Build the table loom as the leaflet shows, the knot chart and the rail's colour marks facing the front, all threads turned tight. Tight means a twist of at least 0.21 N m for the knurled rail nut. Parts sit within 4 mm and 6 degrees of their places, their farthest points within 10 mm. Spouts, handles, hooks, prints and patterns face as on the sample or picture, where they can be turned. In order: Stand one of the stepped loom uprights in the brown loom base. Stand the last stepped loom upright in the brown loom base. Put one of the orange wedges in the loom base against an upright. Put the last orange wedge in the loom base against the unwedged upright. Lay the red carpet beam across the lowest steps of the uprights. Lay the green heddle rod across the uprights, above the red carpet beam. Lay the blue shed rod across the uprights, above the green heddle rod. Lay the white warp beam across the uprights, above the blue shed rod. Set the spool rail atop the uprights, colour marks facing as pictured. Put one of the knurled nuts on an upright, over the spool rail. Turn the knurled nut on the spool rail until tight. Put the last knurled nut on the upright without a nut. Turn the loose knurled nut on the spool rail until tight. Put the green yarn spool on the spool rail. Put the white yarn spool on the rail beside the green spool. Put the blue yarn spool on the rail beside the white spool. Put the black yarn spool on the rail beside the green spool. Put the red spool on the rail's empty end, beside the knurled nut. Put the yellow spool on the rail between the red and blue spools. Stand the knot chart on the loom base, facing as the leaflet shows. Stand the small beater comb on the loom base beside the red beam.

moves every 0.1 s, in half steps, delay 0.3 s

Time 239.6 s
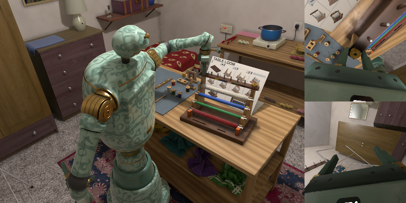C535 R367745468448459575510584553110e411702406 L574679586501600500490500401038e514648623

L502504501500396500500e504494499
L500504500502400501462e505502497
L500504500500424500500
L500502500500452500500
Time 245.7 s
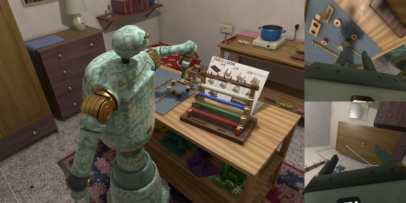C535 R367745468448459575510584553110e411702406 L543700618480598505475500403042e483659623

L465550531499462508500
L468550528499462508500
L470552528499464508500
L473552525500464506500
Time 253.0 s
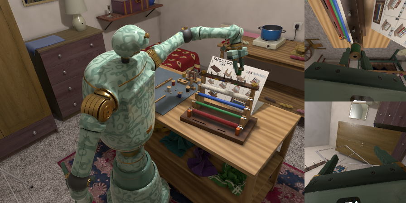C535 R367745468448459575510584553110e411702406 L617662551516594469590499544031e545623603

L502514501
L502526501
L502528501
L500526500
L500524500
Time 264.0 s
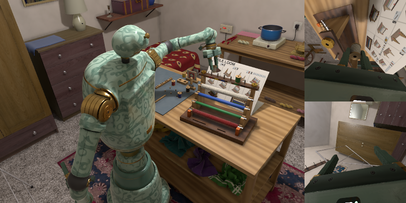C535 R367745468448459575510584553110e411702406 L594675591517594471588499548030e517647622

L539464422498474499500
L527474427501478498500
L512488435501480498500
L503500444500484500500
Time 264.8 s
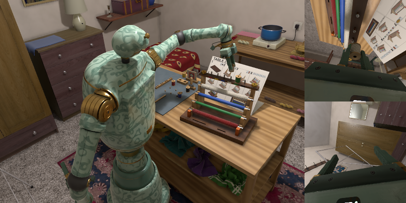C535 R367745468448459575510584553110e411702406 L610660560527594479564499577030e536630612

hold
hold
hold
hold
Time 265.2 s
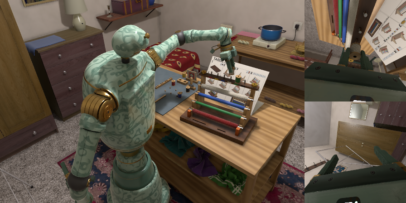C535 R367745468448459575510584553110e411702406 L609663558528594479563499578030e536630612

L500500500
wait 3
L501514498
L503526499
L502530501
L499528502
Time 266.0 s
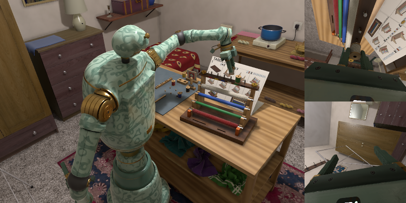C535 R367745468448459575510584553110e411702406 L609663558528594479563499578030e536630612

L500524500
L500524500
L500524500
L500524500
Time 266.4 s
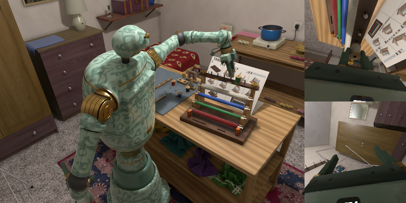C535 R367745468448459575510584553110e411702406 L610668558528594479563499578030e536631612

L500522500
L498518499
hold
L500506500
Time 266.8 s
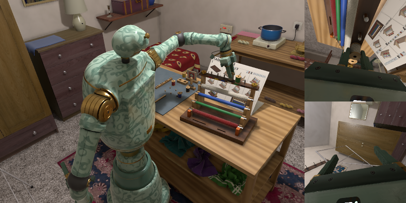C535 R367745468448459575510584553110e411702406 L610672558528594479563499578030e536632612

hold
hold
L500506500502500501512
hold
hold
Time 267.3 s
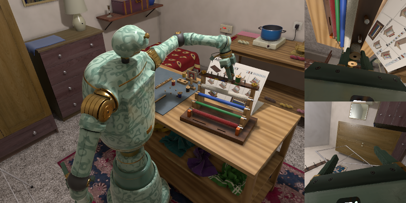C535 R367745468448459575510584553110e411702406 L610674558528594479563499578030e536632612

hold
hold
hold
L500480500
L500460500
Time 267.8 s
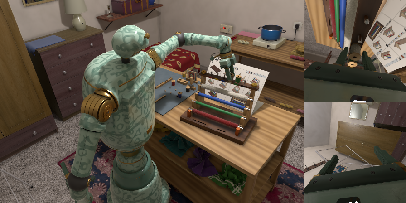C535 R367745468448459575510584553110e411702406 L610675558528594479563498578042e536632612

L501446498
L497448501
L489458509
L477472520499498502500
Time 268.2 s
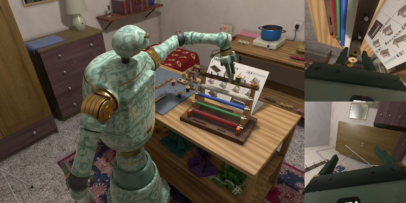C535 R367745468448459575510584553110e411702406 L609669558528594479563498578042e536631612

L459484535501496504500
L443492549505494506500
L430500562506494506500
L421508570506492508500
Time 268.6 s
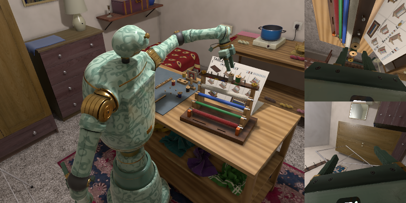C535 R367745468448459575510584553110e411702406 L606661561527594480562499578042e535630613

L416516572505490510500
L416524574505490510500
L418532575506490508500
L418538573506490508500
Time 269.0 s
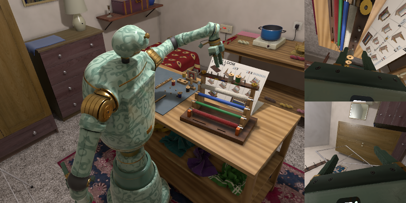C535 R367745468448459575510584553110e411702406 L591660574525596484558498582042e525641619

L419546571505490510500e413526517
L421552570505490510500
L422558568505490510500
L425564564505490510500e412520499
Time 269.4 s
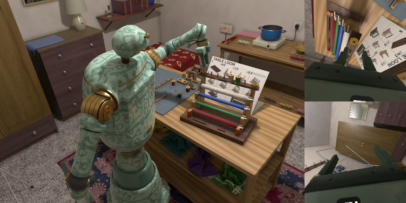C535 R367745468448459575510584553110e411702406 L577665587522597488553498585042e511654622

L430570562505490510500
L433576559505490510500
L439582554505492510500
L445586548505492510500e439536474
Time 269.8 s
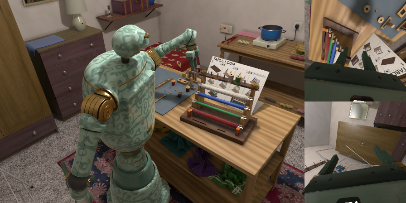C535 R367745468448459575510584553110e411702406 L559678603515599493546499589042e491661623

L451592541503490509500e451540470
L455594536503490509500e455538469
L463598530504492508500e467542464
L469598524504492508500e475536467
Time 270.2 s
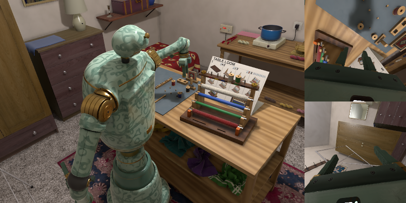C535 R367745468448459575510584553110e411702406 L547695614509600497540499592042e477671618

L478594518504492508500e485536468
L486582512505492506500e495536469
L494560506503496503500e502530473
L497540501e503518484
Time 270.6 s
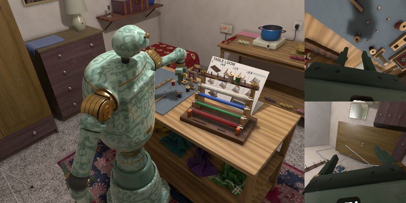C535 R367745468448459575510584553110e411702406 L540715620503600499534500594042e469682609

L498520499e501504496
L500508500e499496504
hold
L499504502
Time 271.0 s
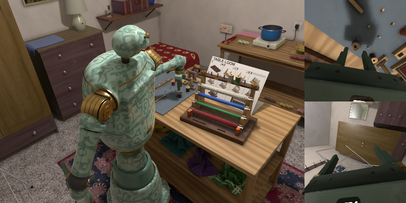C535 R367745468448459575510584553110e411702406 L538726621501600501532499595042e469690602

hold
L500506500
L500518500
L500534500
L500546500
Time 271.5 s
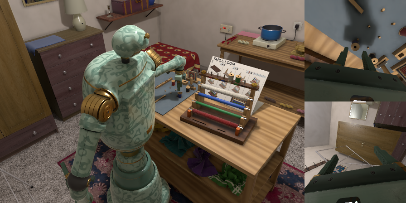C535 R367745468448459575510584553110e411702406 L538726621501600501532499595042e469691601

L500550500e510524474
L500546500e510522474
L502540501e508516482
L499530502e505508491
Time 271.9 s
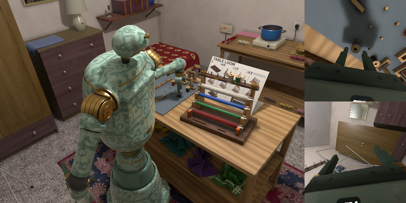C535 R367745468448459575510584553110e411702406 L538732621501600501532499595042e470694597

L499522502
L500514500
hold
hold
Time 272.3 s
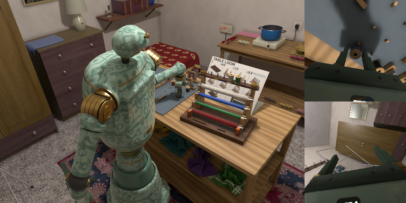C535 R367745468448459575510584553110e411702406 L539740622501600501532499595042e472699592

L499504502
L499504502500500500460
L500504500500500500460
L500502500500500500466
hold
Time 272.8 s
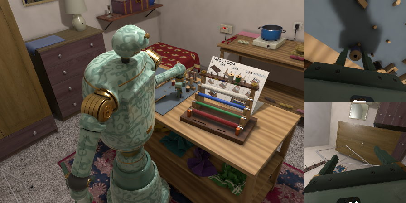C535 R367745468448459575510584553110e411702406 L539741622501600501532499595042e472700591

hold
hold
L500484500
L500462500
L503446503
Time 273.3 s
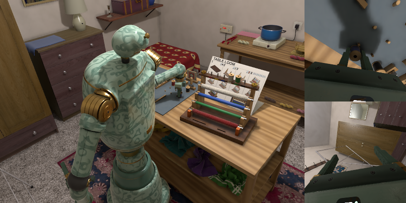C535 R367745468448459575510584553110e411702406 L538741622501600501531499595031e472700591

L508438507e499454556
L522424511499498502500e511438573
L533410515e519418586
L542402513498498499500e529404589
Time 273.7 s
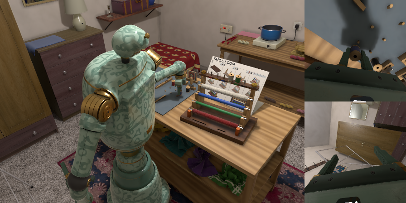C535 R367745468448459575510584553110e411702406 L539734622501600501532498595031e471696595

L546404506498496499500e536402579
L551406497
L556408490500498500500
L558412483
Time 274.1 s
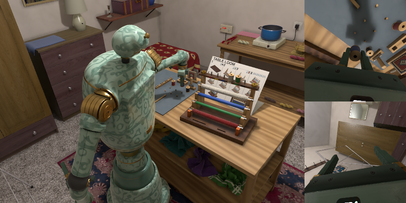C535 R367745468448459575510584553110e411702406 L545715624501600501531499595031e475682610

L558416474500498500500
L561418467e570420524
L561424459500498500500e571434514
L561432452e576444505
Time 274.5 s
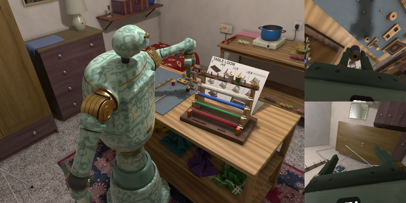C535 R367745468448459575510584553110e411702406 L556696622501600501529499596031e485663622

L562436444500498500500e583450497
L562442436e585458489
L564448430499498497500e585460483
L561456425e585458477
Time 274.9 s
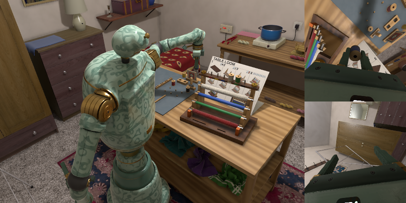C535 R367745468448459575510584553110e411702406 L568679613500600501528499596031e500650625

L561462419500498500500e583458470
L559470414500498500500e580456465
L557478411e575454461
L552486414499498497500e566454458
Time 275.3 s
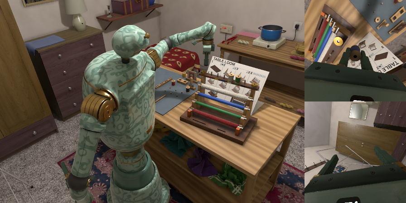C535 R367745468448459575510584553110e411702406 L581667598501600500527499596031e517642622

Re498490493 L547494416e558450457
L541504425e546452460
L533510437499498497500
L522518457
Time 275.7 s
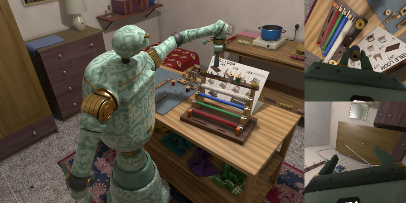C535 R367745468448459575510584553110e411702406 L593661580501600501526499597031e533633614

L512522475
L505516491
L501508498500500500500
hold
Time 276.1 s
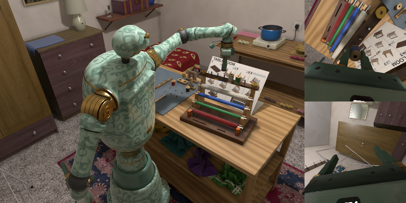C535 R367745468448459575510584553110e411702406 L600662566501600500524499597031e541625607

hold
L502514501
L502526501
L501530503
L499526502
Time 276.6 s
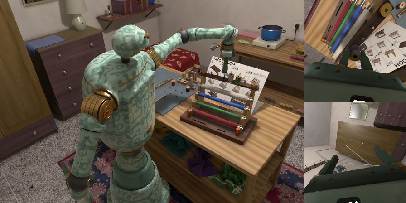C535 R367745468448459575510584553110e411702406 L600664565501600500524499597031e542625607

L498524499
L500524500
L500524500
L500524500
